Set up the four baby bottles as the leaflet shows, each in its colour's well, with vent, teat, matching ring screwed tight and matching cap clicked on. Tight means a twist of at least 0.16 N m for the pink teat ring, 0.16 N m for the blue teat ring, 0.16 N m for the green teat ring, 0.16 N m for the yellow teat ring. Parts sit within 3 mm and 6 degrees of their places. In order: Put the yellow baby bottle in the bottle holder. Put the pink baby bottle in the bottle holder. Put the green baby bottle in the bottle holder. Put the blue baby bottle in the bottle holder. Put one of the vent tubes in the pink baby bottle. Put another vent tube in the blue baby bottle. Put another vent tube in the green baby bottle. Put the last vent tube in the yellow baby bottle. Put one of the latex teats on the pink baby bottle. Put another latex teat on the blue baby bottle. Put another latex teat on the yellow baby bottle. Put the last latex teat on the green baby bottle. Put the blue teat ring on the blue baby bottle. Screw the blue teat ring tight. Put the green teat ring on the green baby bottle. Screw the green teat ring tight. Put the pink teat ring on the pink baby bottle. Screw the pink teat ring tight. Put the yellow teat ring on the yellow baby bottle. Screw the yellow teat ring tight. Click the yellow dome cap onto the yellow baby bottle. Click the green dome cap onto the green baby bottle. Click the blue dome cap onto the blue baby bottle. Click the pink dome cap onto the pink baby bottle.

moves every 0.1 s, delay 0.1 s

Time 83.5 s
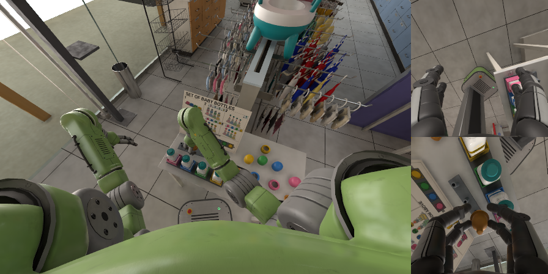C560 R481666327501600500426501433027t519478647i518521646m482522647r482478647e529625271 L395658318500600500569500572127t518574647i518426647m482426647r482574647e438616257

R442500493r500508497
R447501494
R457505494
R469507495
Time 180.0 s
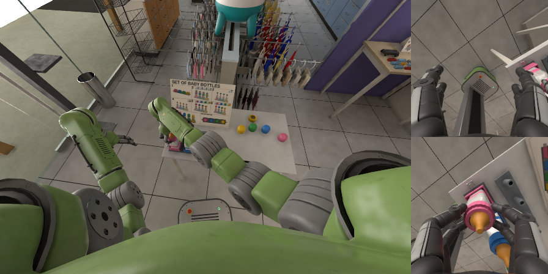C560 R451678352500600501577500563042t519471646i518529646m482530646r482470646e504605296 L395657318500600500569500572127t518574647i518426647m482426647r482574647e438617258

R502503498500555500500
R502503497500556500500m501488498
R501502497500555500500
R501503498500555500500
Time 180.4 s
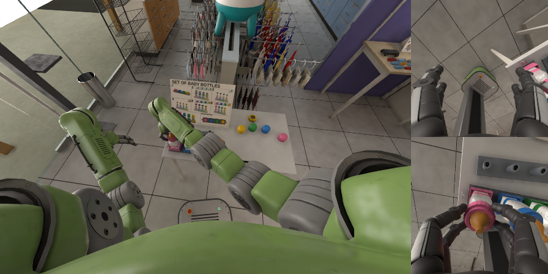C560 R451678352500600500599500487042t519471646i518529646m482530646r482470646e504608296 L395657318500600500569500572127t518574647i518426647m482426647r482574647e438617258

R501503498500555500500
R501503498499555500500
R501503498499556500500
R502503498500555500500
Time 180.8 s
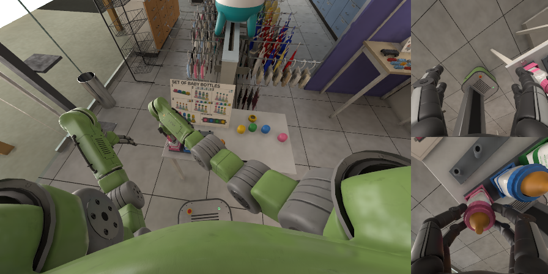C560 R450678352500600500559500420042t519471646i518529646m482530646r482470646e504609296 L395657318500600500569500572127t518574647i518426647m482426647r482574647e438617258

R502503498500555500500
R502503498500555500500
R501503498500555500500i501490498m501488498r501512498
R501503498500555500500
